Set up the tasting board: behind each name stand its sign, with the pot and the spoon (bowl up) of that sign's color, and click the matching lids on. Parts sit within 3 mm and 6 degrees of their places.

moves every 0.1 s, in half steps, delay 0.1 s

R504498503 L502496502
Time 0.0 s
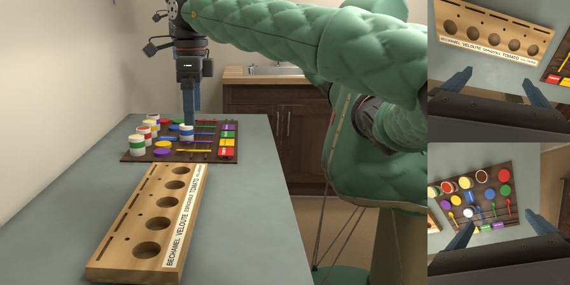C520 R467536594500600500506500600110e556499683 L491550435500600500506500600110e578518346

B498497500
B494489500
L505496505 B488478500
B482467500
B477458500
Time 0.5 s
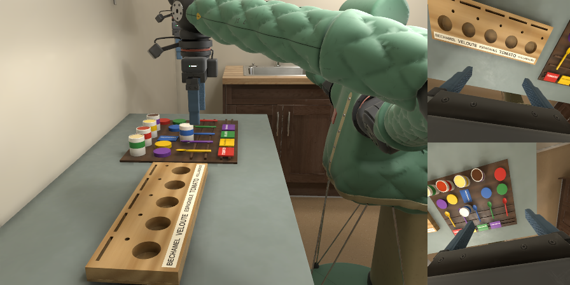C520 R473536602500600500506500600110e562499693 L496551443500600500506500600110e583517355

B474450500
R500498498 B471445500
B470444500
B471446499
B472448499
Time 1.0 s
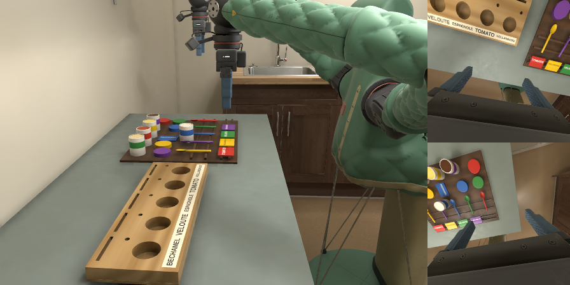C520 R488536628500600500506500600110e575499714 L512550469500600500506500600110e597518377

B474452500
B479461500
B483469499
B489480499
B495491500
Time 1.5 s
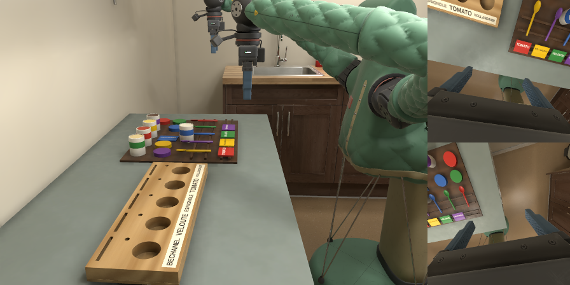C520 R501536650500600500506500600110e588499736 L524550490500600500506500600110e610518399

hold
hold
hold
L507492505
hold
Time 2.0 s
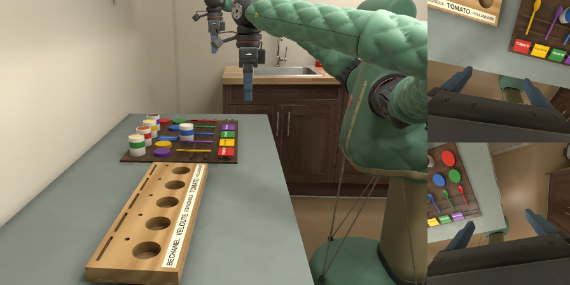C520 R502536649500600500506500600110e590499739 L525551490500600500506500600110e612518402

hold
hold
hold
hold
L500492510500500498500
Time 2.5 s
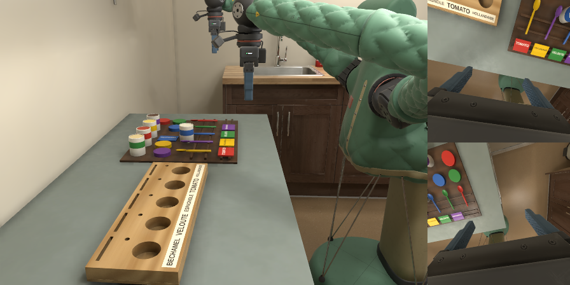C520 R502536649500600500506500600110e590499739 L525551490500600500506500600110e612518401

L499484520499500496500e469488515
L492480537499500492500e449482526
L488480551500500488468
L483490568499500484500
L482506576499500482500
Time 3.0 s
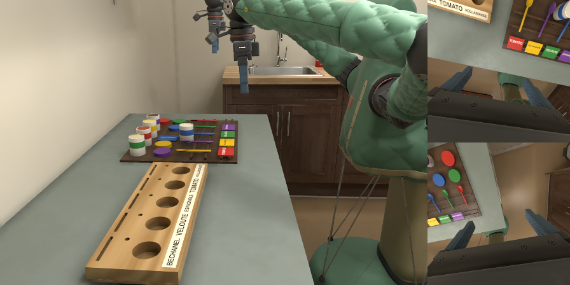C520 R502536650500600500506500600110e590499739 L522547501510600500506500600109e601511409

L479530580499500480500e418456566
L479548578499500480500e416466567
L482556576499500480500e414480567
L482562576499500480500e410490570
L480564576499500480500e409496572
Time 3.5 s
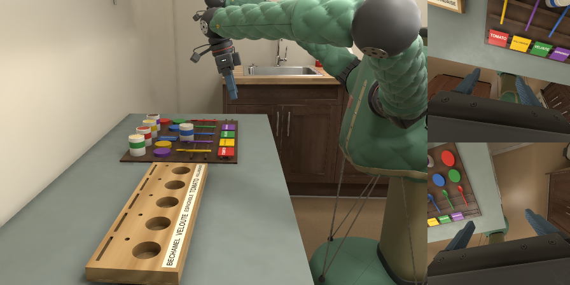C520 R502536650500600500506500600110e590499739 L516561522530595498506500600078e580503426

L482562576499500480500e409504576
L481562578499498480500e408512580
L479562578499498480500e410518581
L480564576499500480500e409524585
L480564572499500480500e414532583
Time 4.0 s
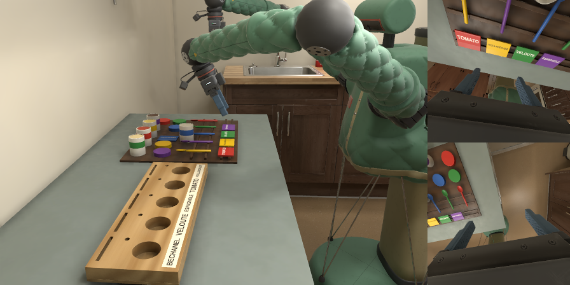C520 R502536650500600500506500600110e590499739 L510577541547588497505501600078e562504441

L483562566499500480500e422538579
L484558558501500484500e432542572
L489550545500500488500e444540558
L493536529501500492500e459534542
L498522514501500496500e473524526
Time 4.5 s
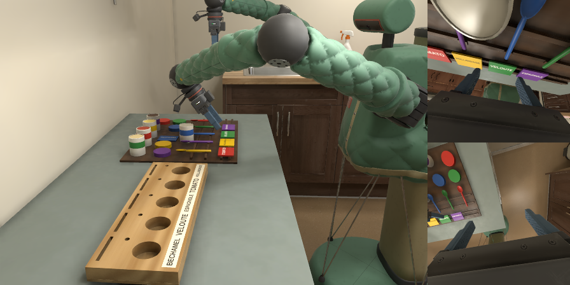C520 R502536650500600500506500600110e590499739 L505593557560580496506501600078e545511460

L502510502e485514516
hold
L502498498
hold
hold
hold
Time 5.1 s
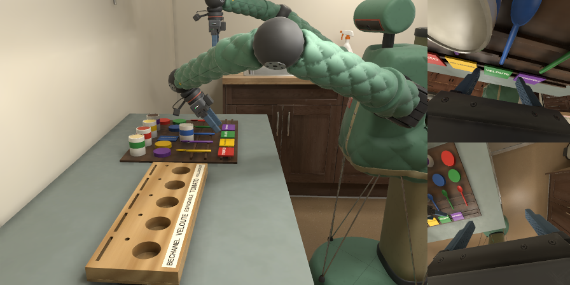C520 R502536650500600500506500600110e590499739 L505595559561579496506500600078e542513462

hold
L503496496
L503494496
hold
hold
L502498498
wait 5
L509506497e488524502
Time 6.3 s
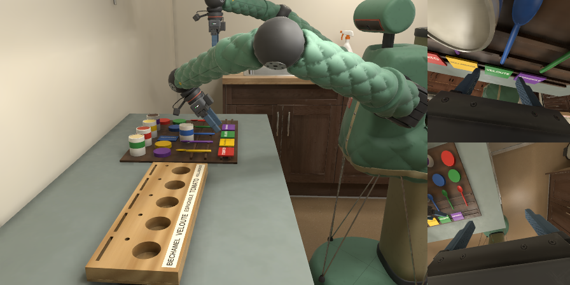C520 R502536650500600500506500600110e590499739 L505595558561579496506500600078e543513462

L515516496e487536494
L517522497500500498500e487540492
L517520497e489536494
L515514496e490528498
L511508498
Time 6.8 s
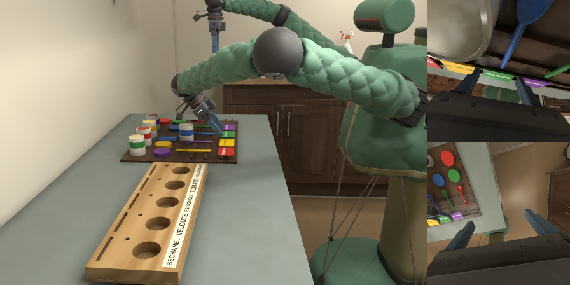C520 R502536650500600500506500600110e590499739 L508600558562579496506500600078e542519459

L508504499
hold
hold
L502498498500500500460
L502498498500500500460
L502498498500500500460
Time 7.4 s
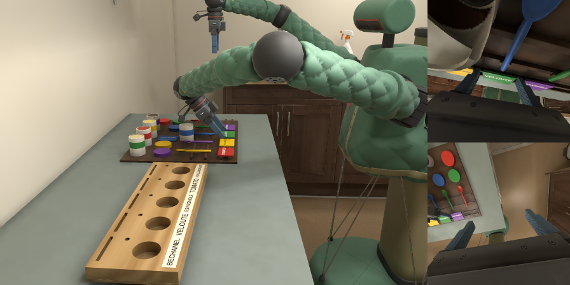C520 R502536650500600500506500600110e590499739 L510601558562579496506500600078e542520458

hold
L502498498500500500490
L502498498500500500490
L502498498500500502490
L502492498
L500484498500500502500
L497468491501500506500
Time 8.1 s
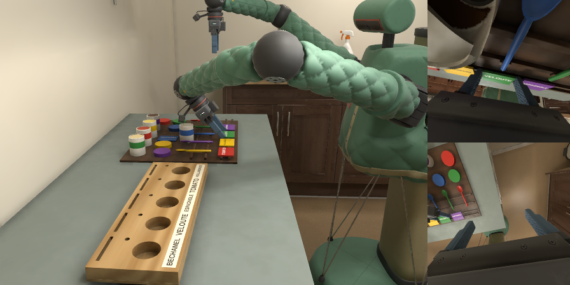C520 R502536650500600500506500600110e590499739 L510601558561579496506501600069e542520458

L495456481502500512500
L488454462501500518500e527478472
L479458440502500525500e537478459
L471472416501500529500e546490443
L464484397501500531500e552502431
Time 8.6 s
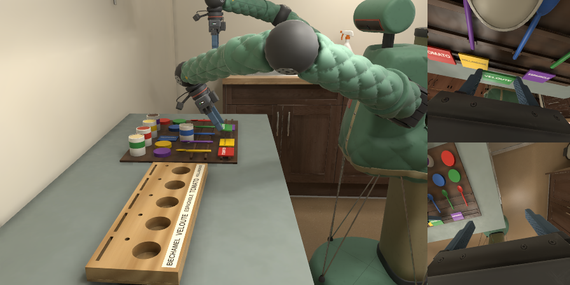C520 R502536650500600500506500600110e590499739 L506590548547588497506500600069e553514445

L463490393501500529500e552510431
L463490393501502531500e554514432
L463488393501502531500e555518434
L463488393501500531500e557522436
L463488393501500531500e559526439
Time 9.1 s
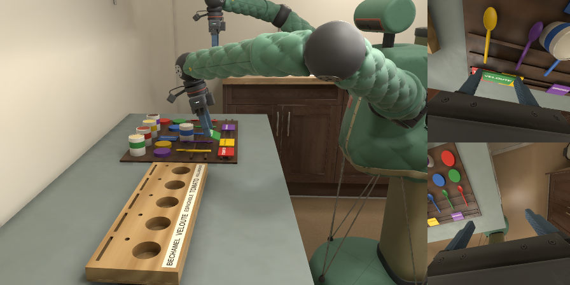C520 R502536650500600500506500600110e590499739 L495588518521598499506500600069e571517425

L462488395501500531500e558530443
L463486393501500531500e557532446
L462486395501500531500e555534450
L462486397501500531500e554536454
L464486397501500531500e554542456
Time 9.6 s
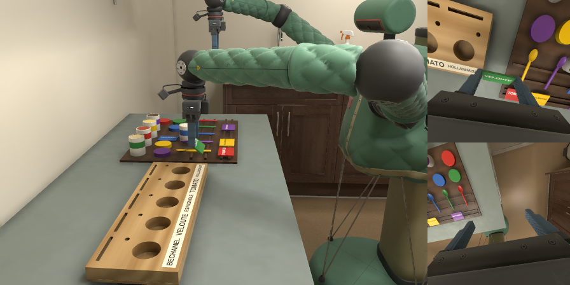C520 R502536650500600500506500600110e590499739 L484585489492600501506499600069e590526408

L462484395501500533500e553542460
L462482395501500533500e552538464
L462484395501500531500e548538469
L464484397501500531500
L462484397501500531500
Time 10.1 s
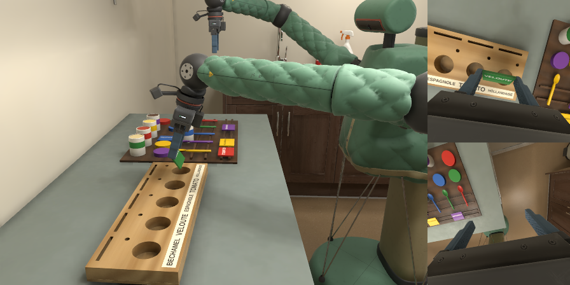C520 R502536650500600500506500600110e590499739 L474582462467594503507499600069e603536399

L462488395501500533500
L464494397501500533500e537536482
L464498395501500533500e533534485
L466504399501500531500e528530488
L465510401501500531500
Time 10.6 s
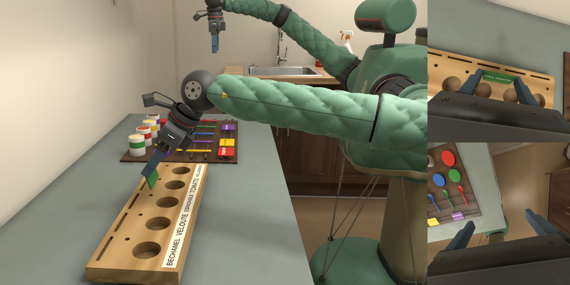C520 R502536650500600500506500600110e590499739 L462581430439579504507500600069e619550392

L468512408501500529500
L473514419502500525500
L480512438501500520500
L488510462500500514500
L495506483
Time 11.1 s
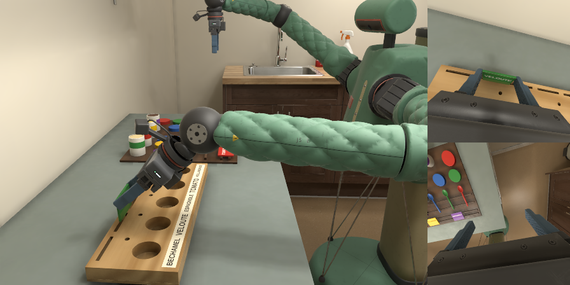C520 R502536649500600500506500600110e590499739 L455586408423563506508501600069e623556390

L501502496
L502498502
hold
hold
hold
hold
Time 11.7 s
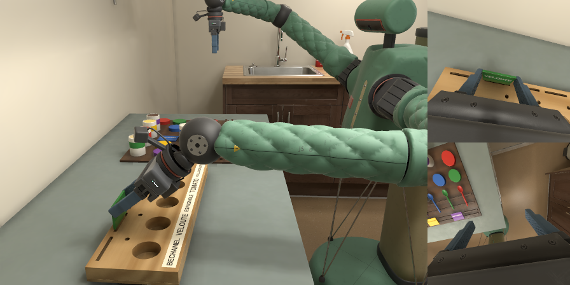C520 R502536650500600500506500600110e590499739 L454587406422562505507501600069e623557390

hold
L503494507
hold
L503494505
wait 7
L502496502
L501500504
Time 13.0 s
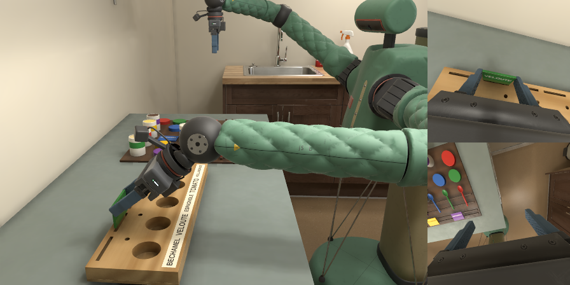C520 R502536650500600500506500600110e590499739 L454587407422562505507501600069e623557390

L501506504
L501508504
L502508502
L502508502
L502510502
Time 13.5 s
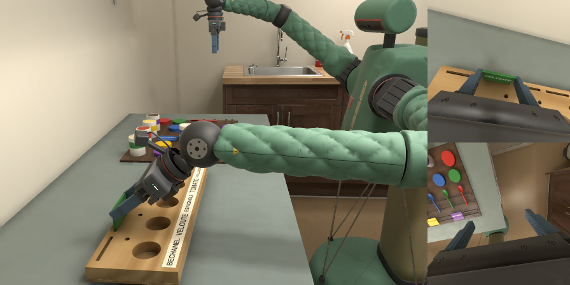C520 R502536650500600500506500600110e590499739 L454590407422562505507501600069e623557390

L504506503
L504502503500500502510
L502498502500500502509
hold
hold
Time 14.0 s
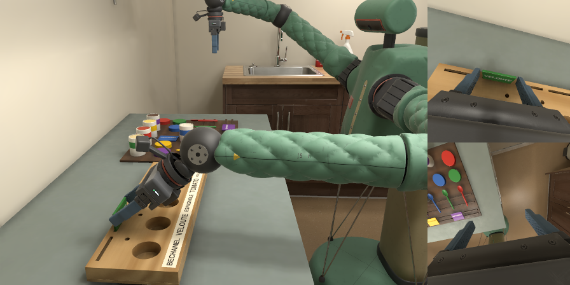C520 R502536650500600500506500600110e590499739 L454592407421561505507501600078e623557390

L504496501
L508492501
L514484502
L521476509500500498500
L529470521501500494500
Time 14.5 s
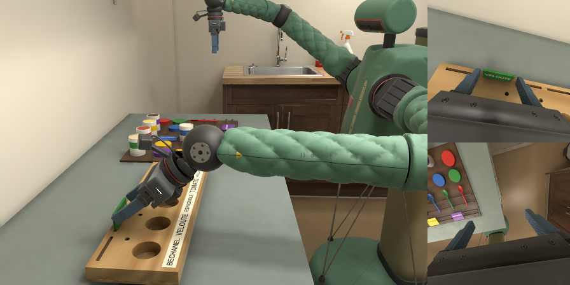C520 R502536650500600500506500600110e590499739 L456590408422562505507500600078e626558389

L534468542500500490500
L534470562499500484500e487482504
L531474582498500477500e472468508
L529476598498500475500e460460512
L528480604498500473500
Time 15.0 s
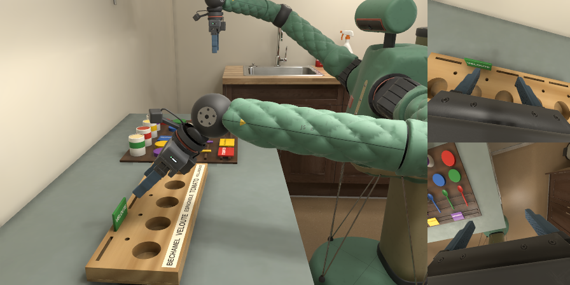C520 R502536650500600500506500600110e590499739 L464583426433574505507500600078e623554390

L529482606499500471500
L530488604499500471500
L529496606499500471500e439448525
L529500606498500473500e434446530
L529502606498500473500e432448534
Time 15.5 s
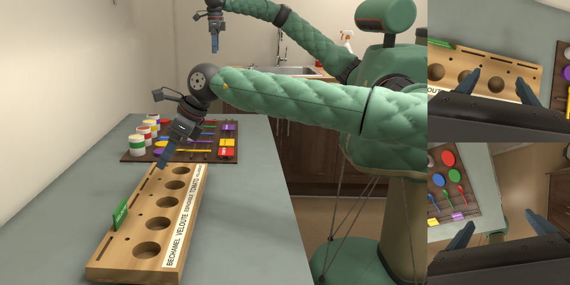C520 R502536650500600500506500600110e590499739 L471581451452588503507500600078e613545394

L530504604498500473500e431452535
L531504606498500473500e429448541
L531504606501500472500e426448547
L531502608501500472500e423448552
L531504608499500471500e420454556
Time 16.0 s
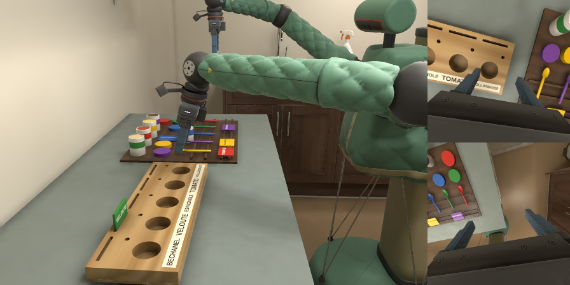C520 R502536650500600500506500600110e590499739 L480584483478598502506500600078e593529406

L531504606498500473500e419460560
L531504606498500473500e421462564
L531502608499500471500e417462572
L531500608499500471500e419466574
L531502606498500473500e421474576
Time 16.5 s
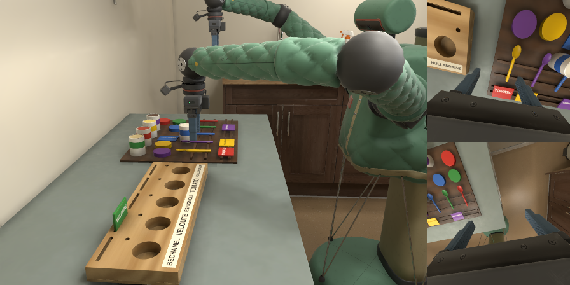C520 R502536650500600500506500600110e590499739 L488585512504600499506500600078e574518422

L531502606500500474500e420480580
L530502604500500474500e422486583
L531502606499500471500e421490588
L532504604499500471500e425496589
L531508606500500474500e429500590
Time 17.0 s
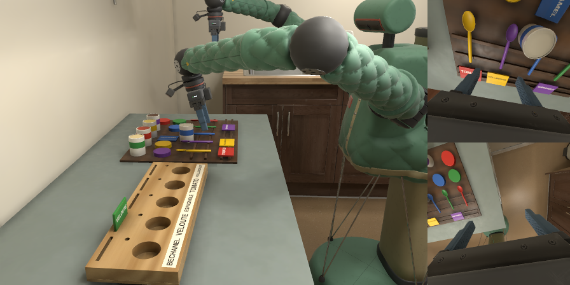C520 R502536650500600500506500600110e590499739 L495587538528596498506500600078e559513438

L530510602500500474500
L530512602498500473500
L528514600498500473500e434522595
L529518598500498474500e438524593
L524518587500498478500e446530582
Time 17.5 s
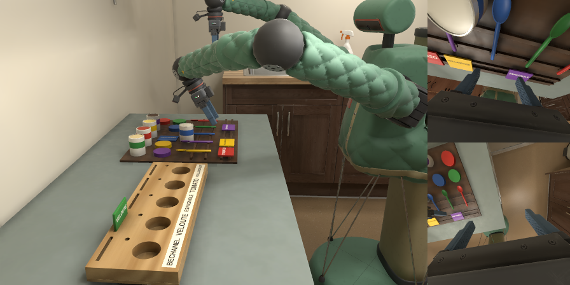C520 R502536650500600500506500600110e590499739 L503591569553585497506500600078e540515466

L522516566499500482500e457532568
L517514545500500488500e470526550
L508508524501500494500e479524529
L505504507e487518516
Le492510511
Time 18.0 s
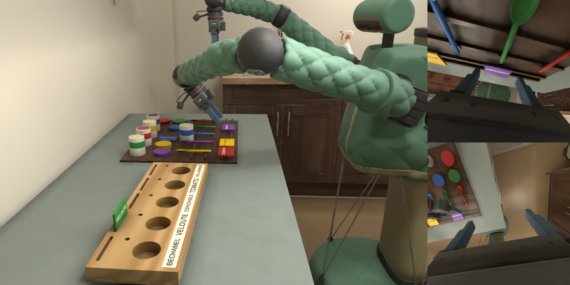C520 R502536650500600500506500600110e590499739 L506595581561579496506500600078e534519476

hold
hold
hold
L500498498
hold
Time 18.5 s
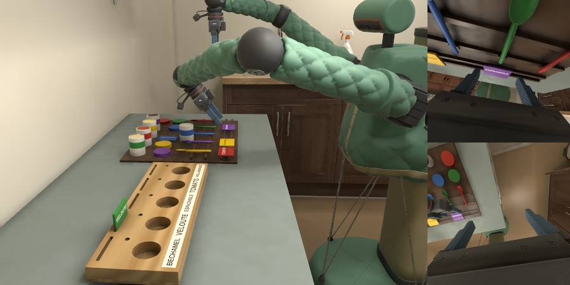C520 R502536650500600500506500600110e590499739 L506595581561579496506500600078e534519476

L501498496
L501498494
L501500494
hold
hold
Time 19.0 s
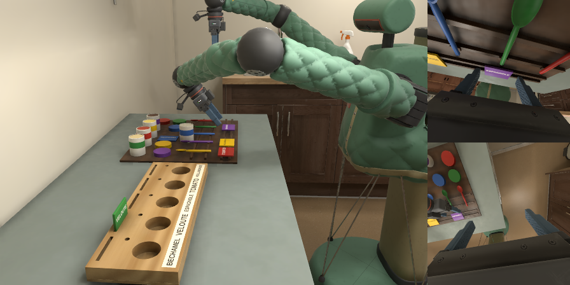C520 R502536650500600500506500600110e590499739 L506596580561579496506500600078e534519476

L502496498
L504498499
L509504497
L513512496
L517516497
L517518497
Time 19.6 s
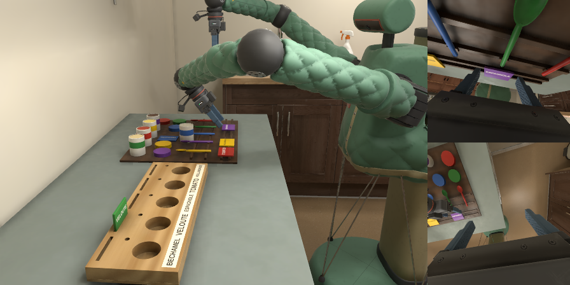C520 R502536650500600500506500600110e590499739 L508598580561579496506500600078e534520475

L515514496
L511510498
L508504499
L504500499
hold
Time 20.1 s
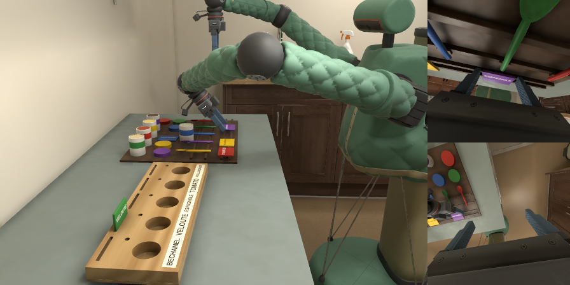C520 R502536650500600500506500600110e590499739 L511601580561579496506500600078e533522474

L503498496500500500460
L502498498500500500460
L502498498500500500460
L502498498500500500490
L502496498502500500490
L501492496502500500490
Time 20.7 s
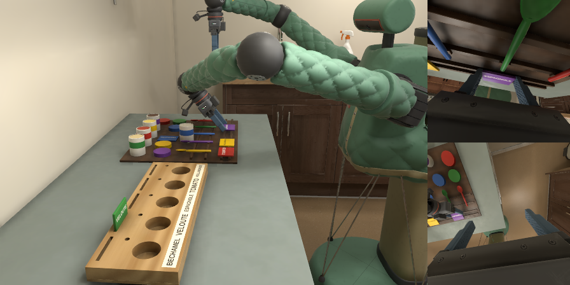C520 R502536650500600500506500600110e590499739 L511601580561579496506500600069e533522474

L499488492
L495480479499500506500e507490493
L490472462500500512500e516482478
L482466438501500518500e527480456
L475466419502500525500e538480439
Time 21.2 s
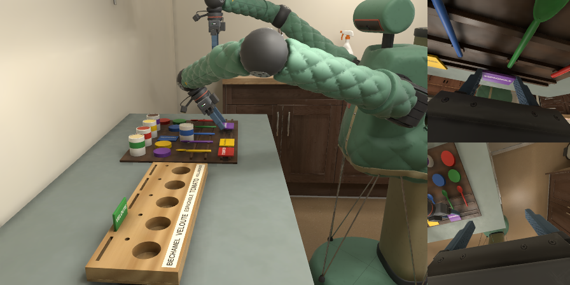C520 R502536650500600500506500600110e590499739 L509598576558582497506500600069e536518470

L469470406501500529500e546484430
L468474398501500531500e549492425
L468480396501500531500e551498423
L468484396501502531500e555500426
L470486396501502531500e557506426
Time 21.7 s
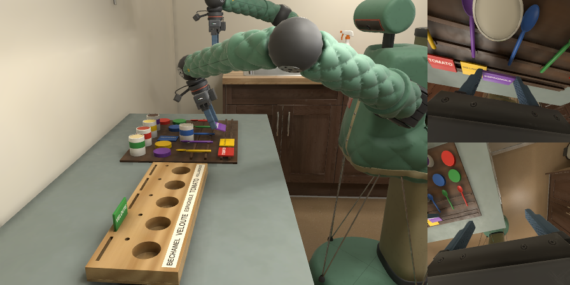C520 R502536650500600500506500600110e590499739 L500590547532595498506500600069e555513444

L469486394501500531500e558512426
L471486394501500531500e558518428
L469486394501500531500e562524429
L470486396503500531500e561528435
L469484394501500531500e563532435
